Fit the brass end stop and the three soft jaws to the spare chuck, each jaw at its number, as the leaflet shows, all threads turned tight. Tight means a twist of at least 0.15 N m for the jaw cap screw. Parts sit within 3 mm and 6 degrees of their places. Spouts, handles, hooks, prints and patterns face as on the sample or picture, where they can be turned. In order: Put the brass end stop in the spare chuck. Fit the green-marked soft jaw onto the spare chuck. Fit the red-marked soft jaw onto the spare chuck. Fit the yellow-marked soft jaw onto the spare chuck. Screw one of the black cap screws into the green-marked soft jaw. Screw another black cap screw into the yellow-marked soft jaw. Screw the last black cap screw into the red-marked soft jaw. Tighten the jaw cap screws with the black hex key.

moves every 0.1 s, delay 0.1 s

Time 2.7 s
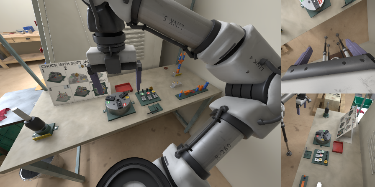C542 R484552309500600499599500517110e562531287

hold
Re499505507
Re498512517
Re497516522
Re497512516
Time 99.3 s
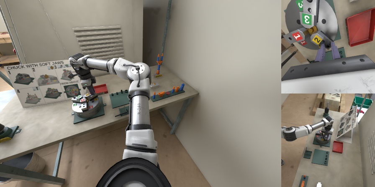C542 R418611371500600500466500594020e500553333

R500501500500441499500
R500501500500440500500
R500500500500441500500
R500500500501441500500
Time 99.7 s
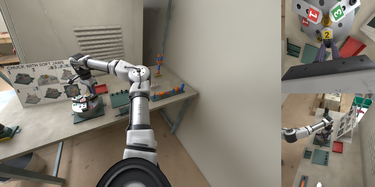C542 R418611372500600500407500537020e500556334

R500500500501441500500
R500500500500441499500
R500500500500441499500
R500500500500440500500
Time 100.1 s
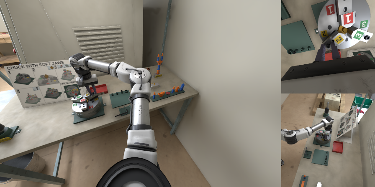C542 R418611372500600500418500442020e500560335

R500500500500440500500
R500500500501441500500
R500500500501441500500
R500500500500441499500
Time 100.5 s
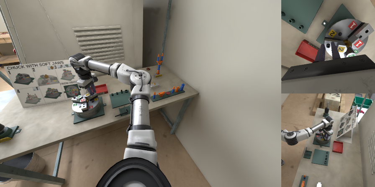C542 R418611371500600500483500402020e500562335

R500500500500441499500
R500500500500441499500
R500500500500441500500
R500500500500441500500
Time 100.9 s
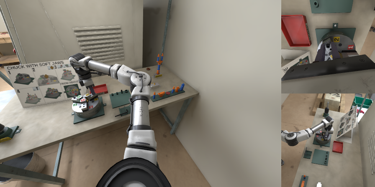C542 R418611371500600500565500424020e500564336

R500500500500440499500e499509501
R500500500500440499500
R500501500500441500500
R500500500501443500480
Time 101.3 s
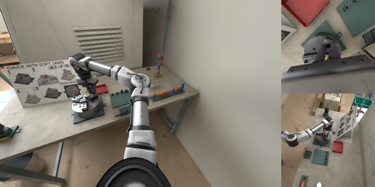C542 R418611371500600500599500515020e500567336

R500500500500453500500
R500500500500466499500
R500500500500482499500
R501500500500494500500
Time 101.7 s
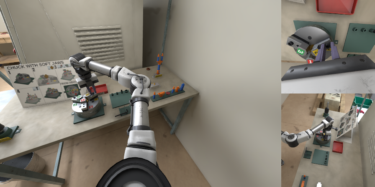C542 R418611371500600500574500567013e499568336

hold
hold
hold
hold
R500500500500513500500
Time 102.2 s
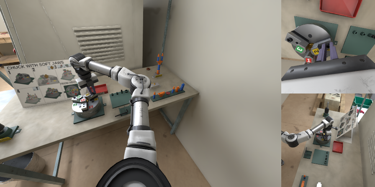C542 R418611371500600500570500571012e500568336

R500500500500527500500
R501500500500542500500
R501500500500553500500
R501500500500558500500
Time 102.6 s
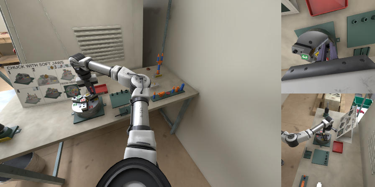C542 R418611371500600500598500521012e500567336

R501500500500559501500
R500500500500559501500
R500500500499559500500
R501500500499560500500
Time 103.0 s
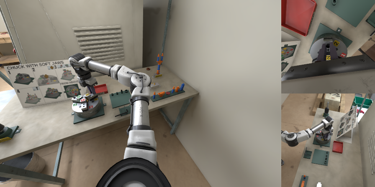C542 R418611371500600500584500446012e500565336

R501500500500560500500
R501500500500559500500
R500500500500559500500
R500500500500559500500
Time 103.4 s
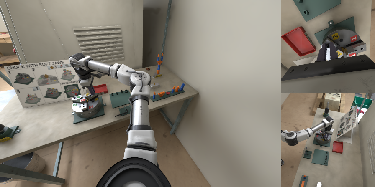C542 R418611371500600500511500401012e500563335

R501500500500559500500e501497499
R501500500500559500500
R501500500500560500500
R500500500500560500500
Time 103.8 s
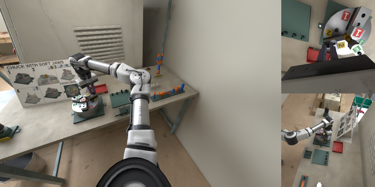C542 R418611371500600500430500429012e500561335

R500500500500559501500
R500500500500559501500
R501500500500559500500
R501500500500559500500
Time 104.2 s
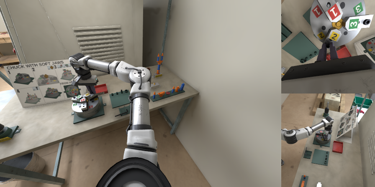C542 R418611371500600500402500521012e500557334

R500500500500559500500
R500500500500560500500
R500500500500558501510
R500500500500547501508
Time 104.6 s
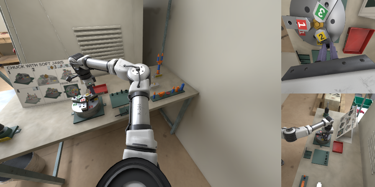C542 R418611371500600500454500589012e499553333

R500500500500531500500
R500500500500506500500
R500500500500482500500
R500500500500462500500
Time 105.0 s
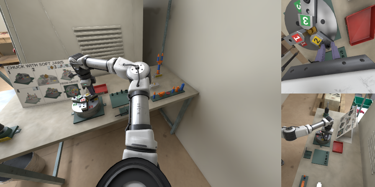C542 R418611371500600500467500594020e499552333

R500499500500449500500e502512504
R500500500500444499500
R500501500500444499500
R500500500500444500500
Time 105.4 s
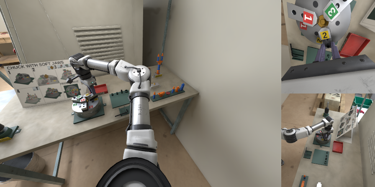C542 R418611371500600500414500551020e500556334

R500500500500444500500
R500500500501443499500
R500500500501443499500
R500500500500444500500
